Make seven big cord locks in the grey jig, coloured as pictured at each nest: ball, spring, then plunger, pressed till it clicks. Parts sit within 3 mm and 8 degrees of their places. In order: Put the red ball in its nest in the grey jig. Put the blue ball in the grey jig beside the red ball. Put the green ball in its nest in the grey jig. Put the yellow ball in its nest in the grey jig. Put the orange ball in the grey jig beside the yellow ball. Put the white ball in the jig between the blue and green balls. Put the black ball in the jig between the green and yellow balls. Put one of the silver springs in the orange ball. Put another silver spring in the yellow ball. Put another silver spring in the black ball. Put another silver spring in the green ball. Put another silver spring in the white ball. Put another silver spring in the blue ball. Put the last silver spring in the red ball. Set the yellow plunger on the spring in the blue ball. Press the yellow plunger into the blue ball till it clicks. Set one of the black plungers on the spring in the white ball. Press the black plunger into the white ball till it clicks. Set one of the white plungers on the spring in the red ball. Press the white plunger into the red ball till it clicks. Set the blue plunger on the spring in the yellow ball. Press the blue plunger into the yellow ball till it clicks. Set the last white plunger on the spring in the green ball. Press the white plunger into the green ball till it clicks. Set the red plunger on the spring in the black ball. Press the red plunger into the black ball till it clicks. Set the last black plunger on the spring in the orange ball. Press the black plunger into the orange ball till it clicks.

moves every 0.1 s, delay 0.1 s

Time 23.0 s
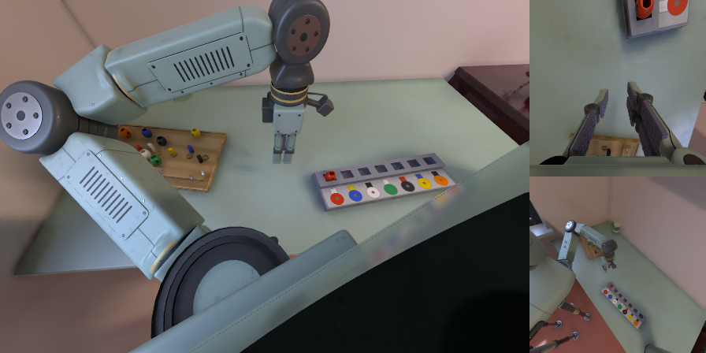C557 R507586321500600500498500400031e423547296 E473557

R444500518500508500500e475503457
R444500518500508500500e481501459
R444500518501508501500e485502464
R444500518501509501500e489498466
R445500518500509501500e492498472
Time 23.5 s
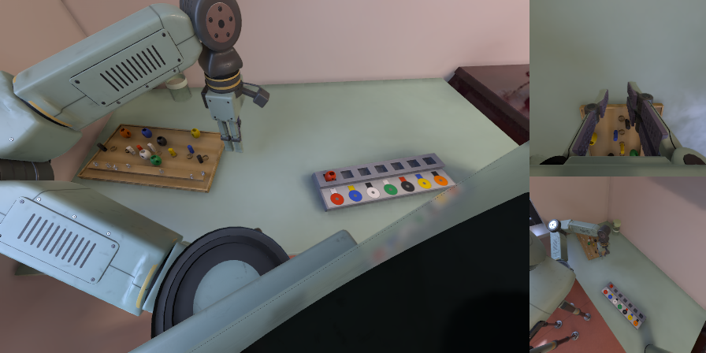C557 R477586330501600500483500401031e411548274 E473557

R444500518500508501500e496493474
R443500519500508501500e496497480
R445499518501509501500
R445500518501509501500e498501491
R445500518500508501500e501494493
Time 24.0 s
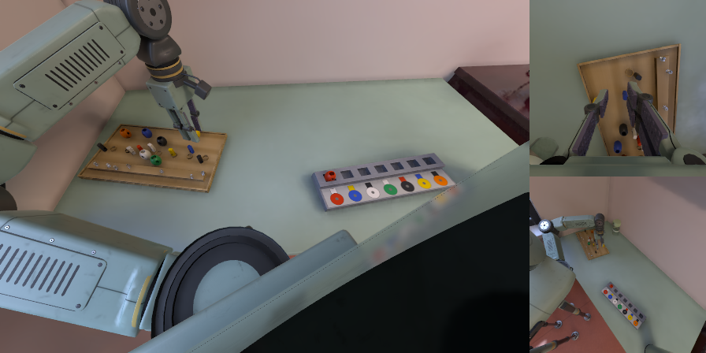C557 R448586340501600500468500405031e407549262 E473557

R443500519500508501500e501496498
R445502519501509501500
R445506519501509501500
R450510518500508501500
R457513516500508501500
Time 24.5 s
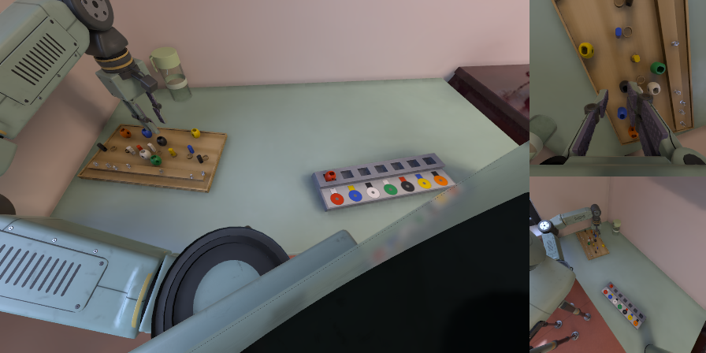C557 R419587348501600500454500411031e407549262 E473557

R470512511501507501500e500503506
R483508507501505501500e502493502
R492503504e503491500
hold
hold
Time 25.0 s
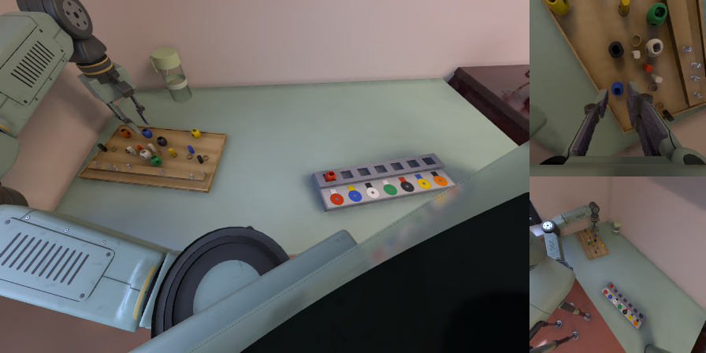C557 R405591353500600500445500416031e407550265 E473557

hold
hold
hold
R500505500500497500500
R500510500500493500500
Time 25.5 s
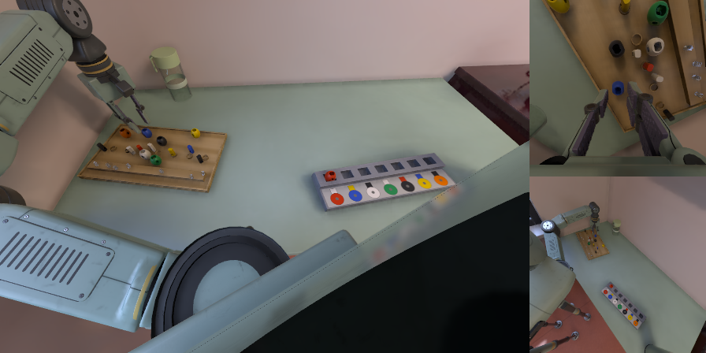C557 R405591353500600500446500416031e408550265 E473557

R500514500
R501513500
R501511500
R500508500
hold
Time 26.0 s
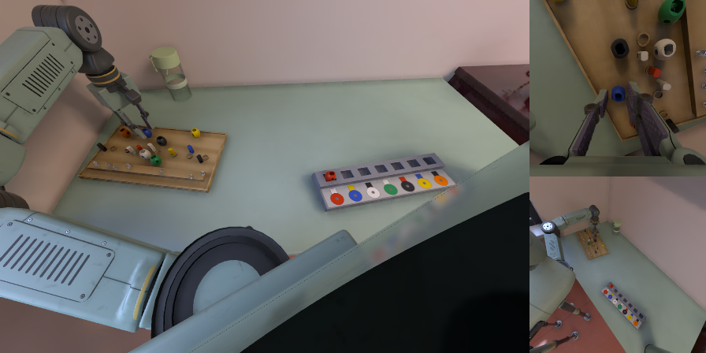C557 R405597353500600500451500413031e407552264 E473557

hold
R500500500
R500500500500499500500
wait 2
R500500500500500500486
hold
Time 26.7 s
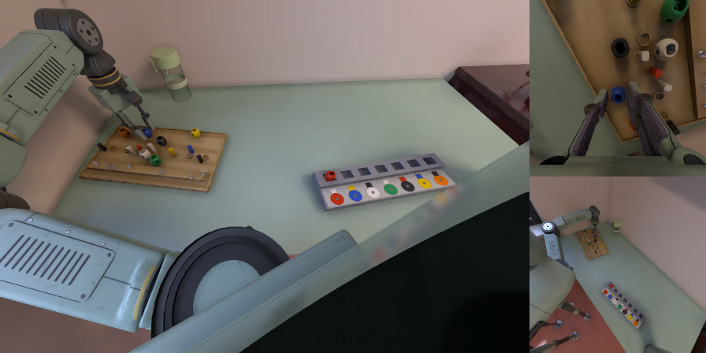C557 R405598353500600500451500413031e406552264 E473557

hold
hold
hold
hold
hold
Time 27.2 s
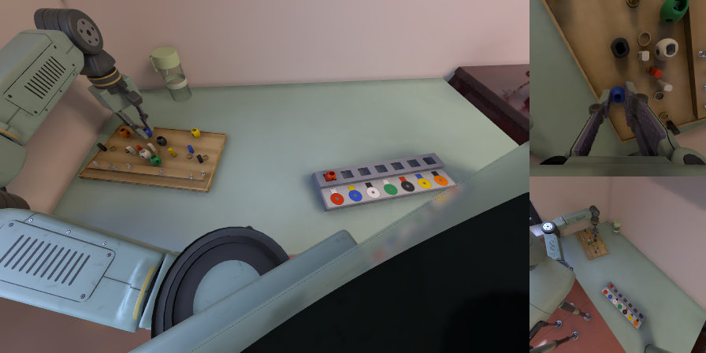C557 R405598353500600500451500413020e406552264 E473557

hold
R500493500
R500484500
R501474500
R504469499
R512471497500498500500
R521477494500495500500
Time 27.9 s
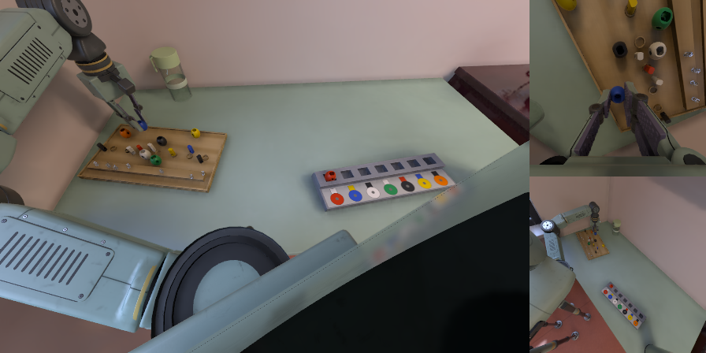C557 R405589353500600500451500413020e408548265 E473557

R533488490500494500500
R544496488499493500500
R551500486499493499500
R553500485500493499500
R554500485500494499500
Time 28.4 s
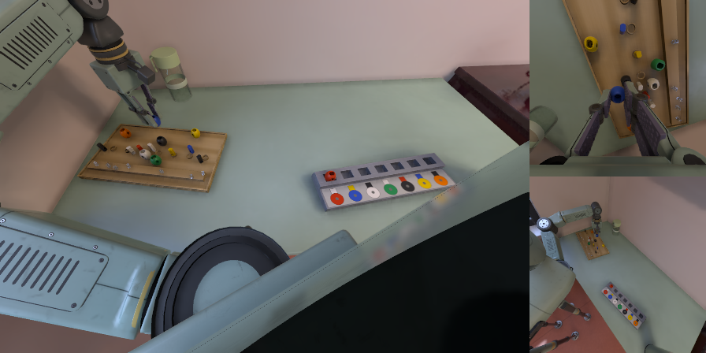C557 R423583348499600500461500408020e409542261 E473557

R554501486500494499500
R554501486499493499500
R555500485500493499500e502499509
R553500485500493499500e502501512
R553501485500493499500e504497514
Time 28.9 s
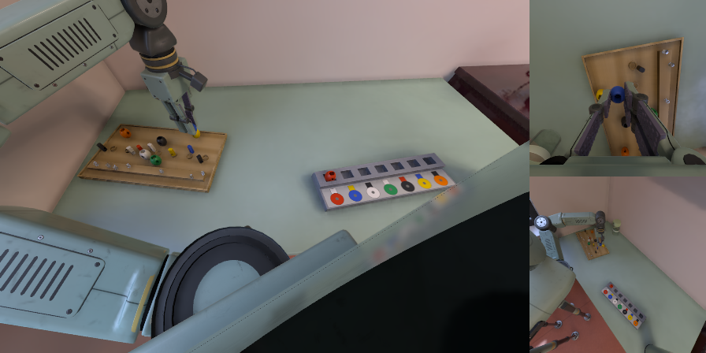C557 R451583341499600500472500404020e411538261 E473557

R553500486499494499500e505501521
R554500486500494499500e507499524
R554501486500493499500e509500528
R554500485500493499500e512499531
R554500485499494499500e514502536
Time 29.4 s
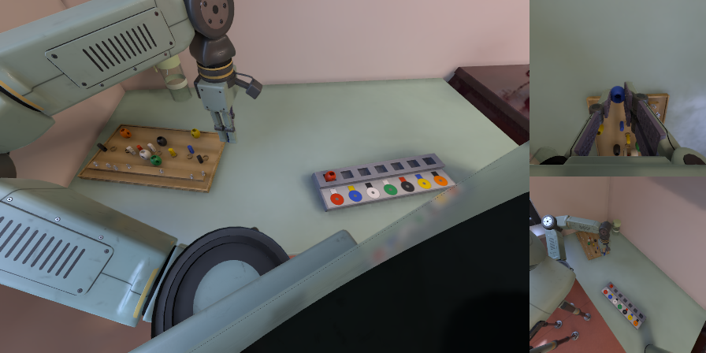C557 R479583333499600501484501401020e415537272 E473557

R553500486499494499500e518499537
R554500486500493499500e522499540
R553500486500493499500e526500541
R554500485500493499500e531504545
R553500485500493499500e535507546
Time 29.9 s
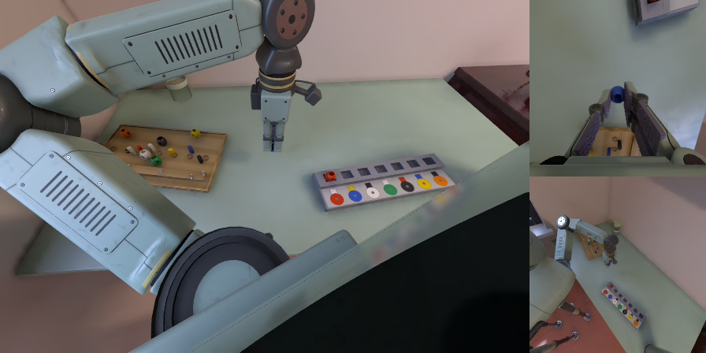C557 R507583325500600500496500400020e425537292 E473557

R553500486500493499500e539501541
R553500486500494499500e544499538
R553501486500494500500e547501536
R552503486500493500500e550508536
R547505488500493499500e546504527
